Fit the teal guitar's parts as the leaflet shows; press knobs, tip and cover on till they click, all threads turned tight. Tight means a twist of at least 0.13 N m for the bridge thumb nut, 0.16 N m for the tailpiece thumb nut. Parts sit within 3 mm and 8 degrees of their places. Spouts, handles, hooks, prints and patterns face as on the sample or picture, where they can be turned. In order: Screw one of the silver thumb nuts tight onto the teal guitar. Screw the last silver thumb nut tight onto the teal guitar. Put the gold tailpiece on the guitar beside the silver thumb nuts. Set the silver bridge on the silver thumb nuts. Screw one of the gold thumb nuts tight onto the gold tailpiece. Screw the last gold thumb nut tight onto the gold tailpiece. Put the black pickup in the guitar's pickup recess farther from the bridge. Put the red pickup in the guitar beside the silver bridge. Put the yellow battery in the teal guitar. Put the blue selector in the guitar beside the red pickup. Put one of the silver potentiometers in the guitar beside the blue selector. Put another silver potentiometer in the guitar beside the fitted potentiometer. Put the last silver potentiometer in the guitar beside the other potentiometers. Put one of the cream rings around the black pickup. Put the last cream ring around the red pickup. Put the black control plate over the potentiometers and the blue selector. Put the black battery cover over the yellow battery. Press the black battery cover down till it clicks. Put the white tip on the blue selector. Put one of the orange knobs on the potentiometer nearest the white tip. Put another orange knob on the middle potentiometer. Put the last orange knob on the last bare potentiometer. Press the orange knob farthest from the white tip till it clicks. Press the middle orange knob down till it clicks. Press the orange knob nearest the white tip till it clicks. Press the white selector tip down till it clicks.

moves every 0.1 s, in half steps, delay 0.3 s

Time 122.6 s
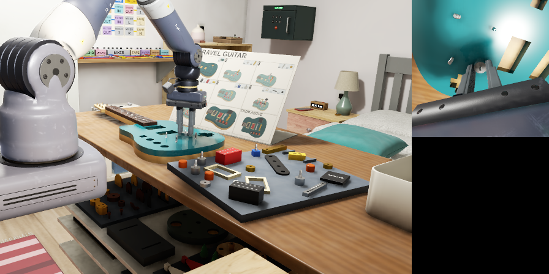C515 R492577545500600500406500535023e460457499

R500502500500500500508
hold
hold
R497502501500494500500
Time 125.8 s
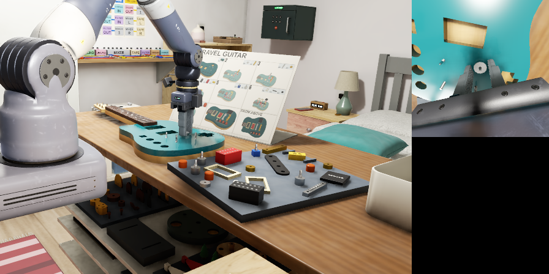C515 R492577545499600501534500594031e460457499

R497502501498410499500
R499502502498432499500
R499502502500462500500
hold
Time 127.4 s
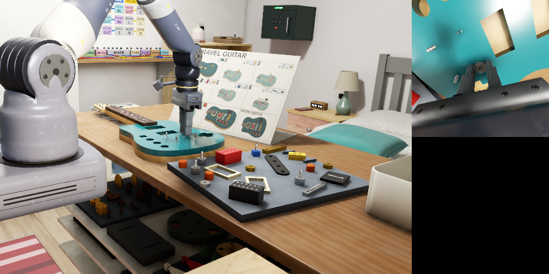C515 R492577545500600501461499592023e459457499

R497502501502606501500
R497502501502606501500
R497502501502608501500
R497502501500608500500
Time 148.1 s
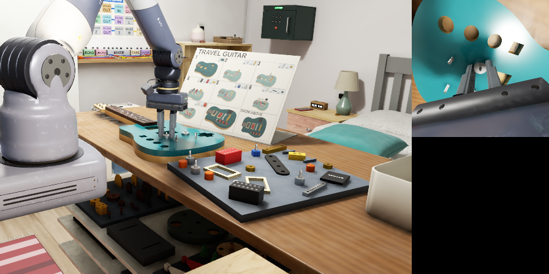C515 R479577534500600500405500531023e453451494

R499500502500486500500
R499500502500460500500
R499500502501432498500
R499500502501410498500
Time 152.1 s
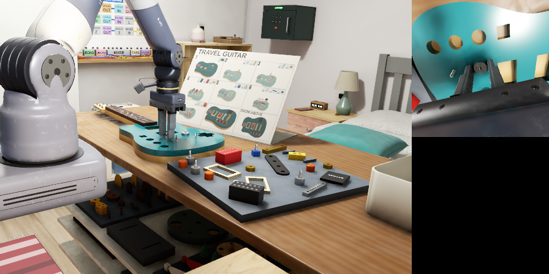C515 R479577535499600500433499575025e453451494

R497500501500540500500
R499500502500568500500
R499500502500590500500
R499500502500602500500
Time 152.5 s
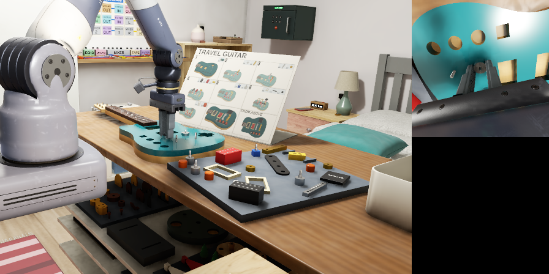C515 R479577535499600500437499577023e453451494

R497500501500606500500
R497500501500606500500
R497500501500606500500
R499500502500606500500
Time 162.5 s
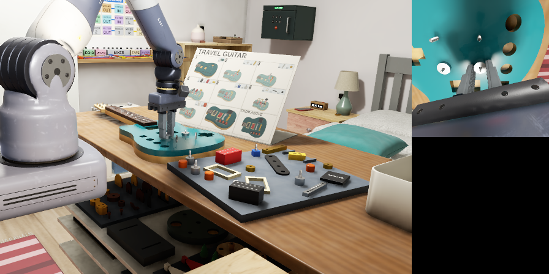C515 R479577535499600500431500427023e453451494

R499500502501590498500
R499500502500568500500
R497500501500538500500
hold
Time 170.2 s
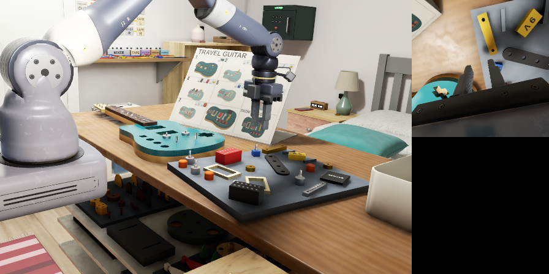C515 R548566531499600501560501420031e486471488

R502514501
hold
hold
hold
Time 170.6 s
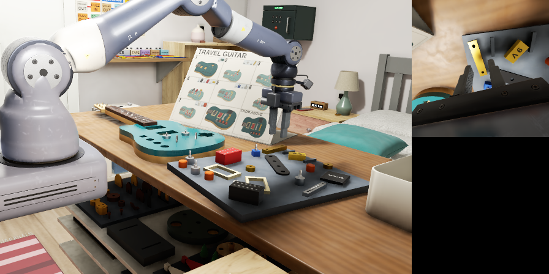C515 R559572530499600500564501423031e493481489

hold
hold
R497498501
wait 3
R495512502500500500496
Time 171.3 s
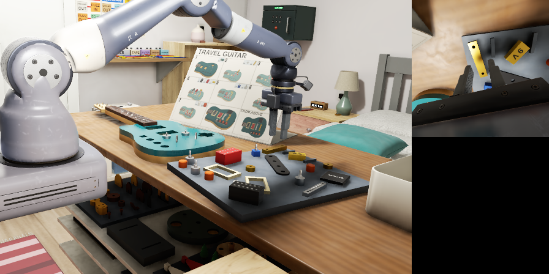C515 R559572530499600500564501423031e493481489

R493524501
R490536502
R490544502
R495538502
R497524501
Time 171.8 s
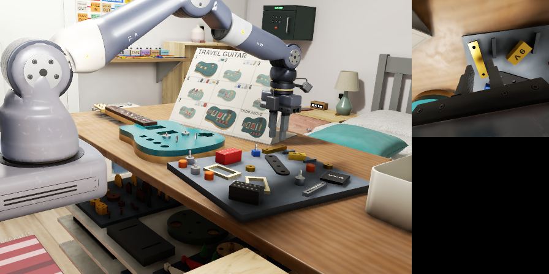C515 R559574530499600500564501423027e493482489

R497512501501498498500
hold
hold
hold
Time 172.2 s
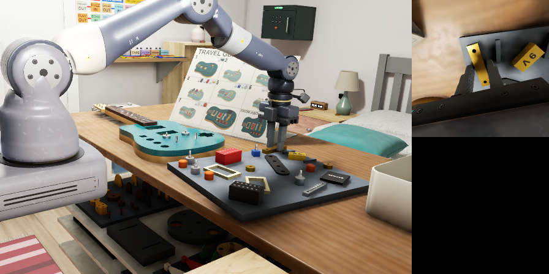C515 R558582530499600500564501423027e494485490

R497500501500500500484
hold
hold
hold
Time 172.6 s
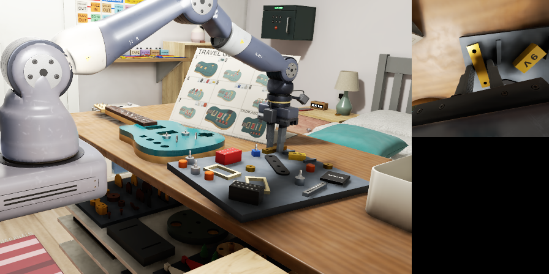C515 R558582530500600501565501424027e494485490

hold
R498488499
R494472499
R480446499
R460430500500502500500
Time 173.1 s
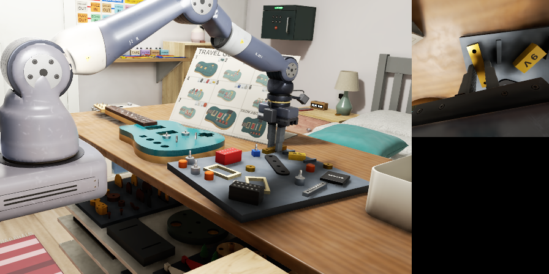C515 R558582531500600501565501424018e494485490

R429438502
R404460503500502500500
R393482499
R388492499500502500500
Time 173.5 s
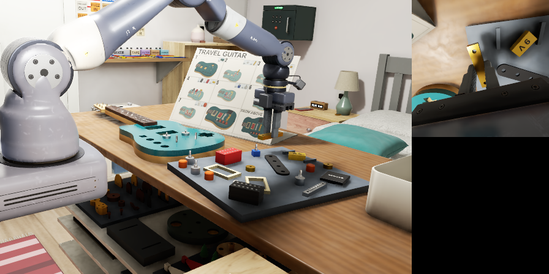C515 R552570530500600501564501423018e490476489

R387498501499504502500
R390500500
R387502501500502500500
R392504501500502500500
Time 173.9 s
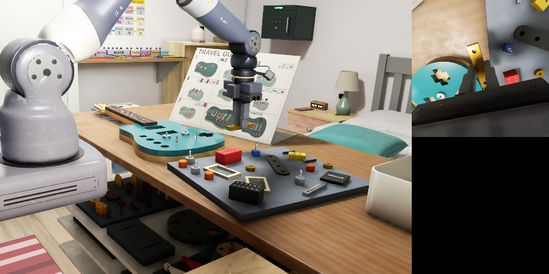C515 R529566530500600501563501422018e476460487

R397510499
R408514500500502500500
R439518500
R468520501
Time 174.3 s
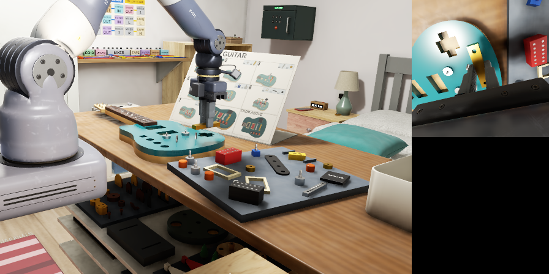C515 R505567530500600501561500421018e464451487

R488514501
hold
hold
hold
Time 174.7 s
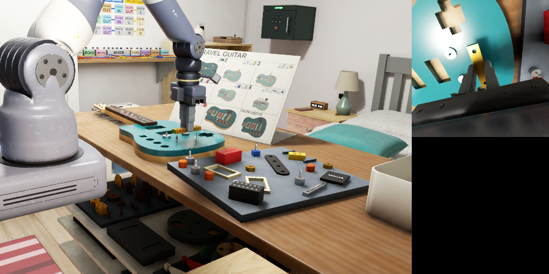C515 R493570529500600500561500420018e458448488

hold
hold
R499502502
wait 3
R499504502
R499506502
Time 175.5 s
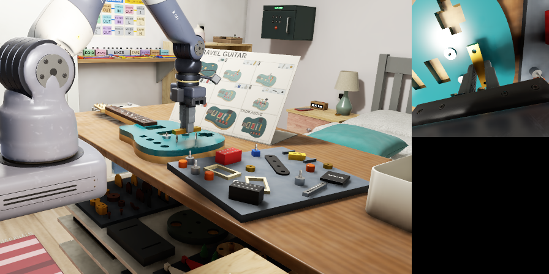C515 R493570529500600501561500420018e458449488

R499506502
R497508501
R497512501
R497516501
R497516501
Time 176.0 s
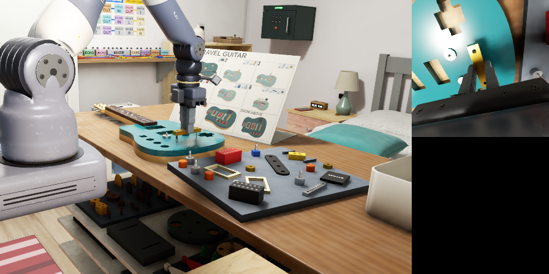C515 R494571530500600501561500420018e458449488

R497516501
R497516501
R497516501
hold
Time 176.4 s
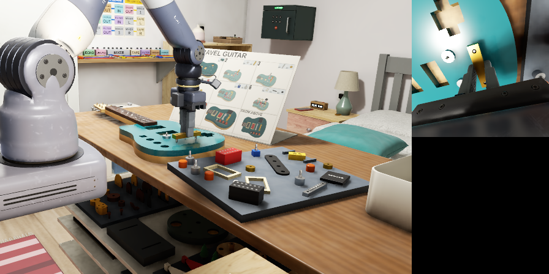C515 R494574529500600501561500420018e460451490

hold
R499502502
hold
R499502502500500500523
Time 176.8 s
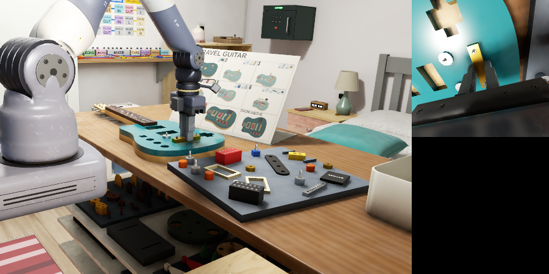C515 R494577529500600500561500420018e461452491

hold
hold
hold
R497500501
R497488501
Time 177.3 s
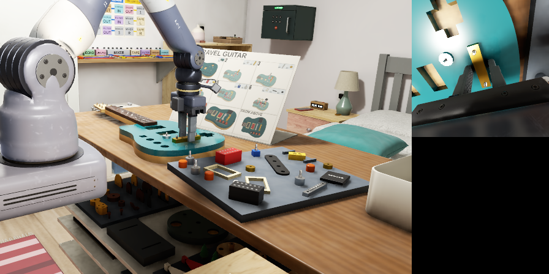C515 R494577530500600501561500420037e461452491

R501474498500502500500
R517460480500512500500
R538452461500522500500
R557464441500532500500
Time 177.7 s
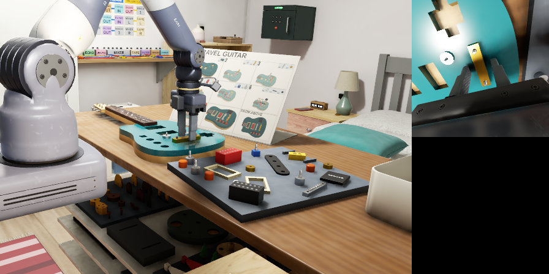C515 R494575530500600501561500420041e460451491

R570482428500540500500
R576494422497542501500
R578498423498544499500
R575502424498542499500
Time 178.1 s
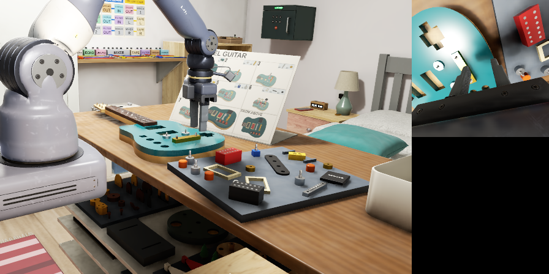C515 R504566520500600501544501410041e461447482

R575502424500542500500
R579502421500544500500
R575502424498544499500
R578502423498544499500
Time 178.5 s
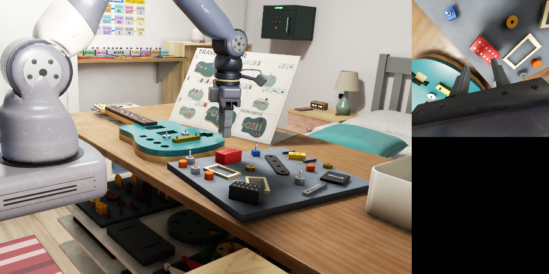C515 R521566502499600500513501401041e468448474

R575500424498542499500
R576500422498542499500
R575502424498542499500
R575504424498542499500
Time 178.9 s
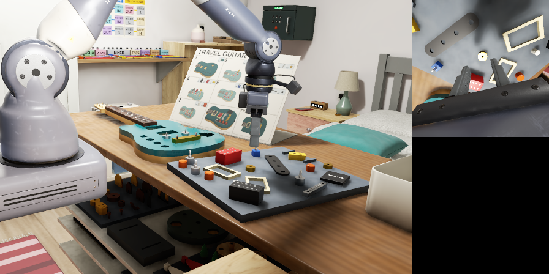C515 R539566485499600501479500402041e478451466

R572506425501542498500
R569514427501540498500
R558522440498534499500
R536528465498522499500
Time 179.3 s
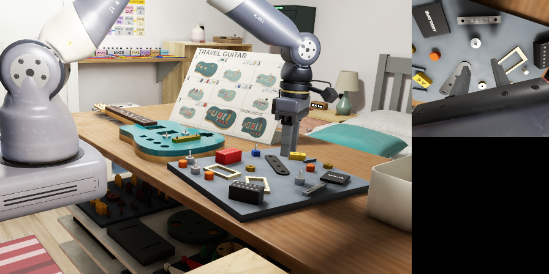C515 R557566468499600500449500414041e487457458

R515526483
R502516496499502497500
hold
R497500501500500500500
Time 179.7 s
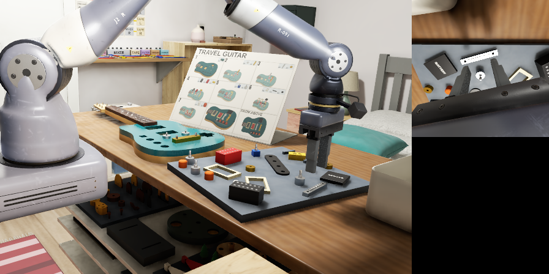C515 R568571457499600501432500427041e496466452

R497500501
hold
hold
hold
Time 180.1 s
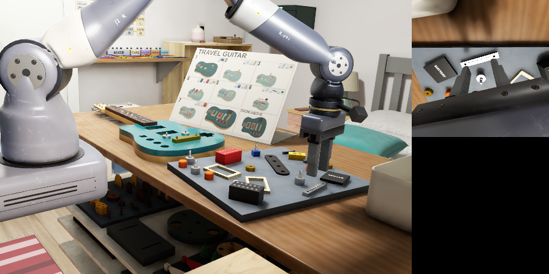C515 R568572457499600500431500427041e496467451

hold
R495500502
hold
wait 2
R499506502500500500540
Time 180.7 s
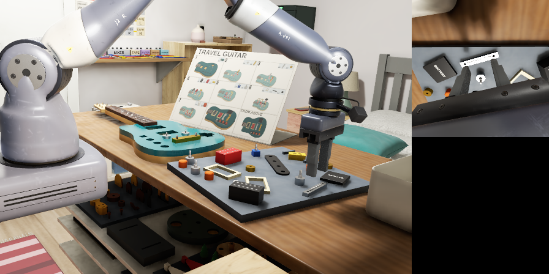C515 R568572457499600500431500427041e496467452

R499512502500500500540
R498516504500500500540
R498518504500500500540
R499518502500500500540
R497518501498500499533
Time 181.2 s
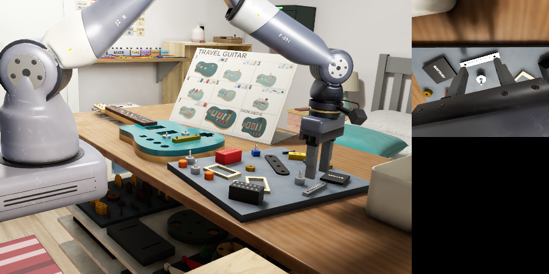C515 R568574457499600500431500427056e497468452

R497520501
R496524503
R497524501
R497520501
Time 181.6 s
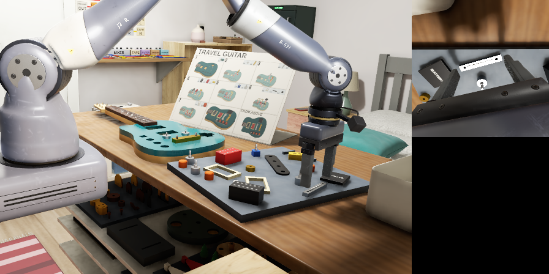C515 R568578458499600500431499427092e498470452

R499512502
hold
hold
hold
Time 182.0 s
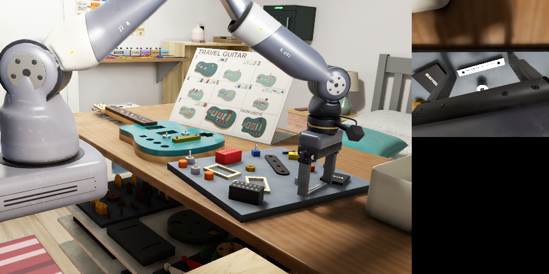C515 R569582458499600500431499427103e500472452

R496500500501500498478
hold
R497500501500500500500
hold
hold
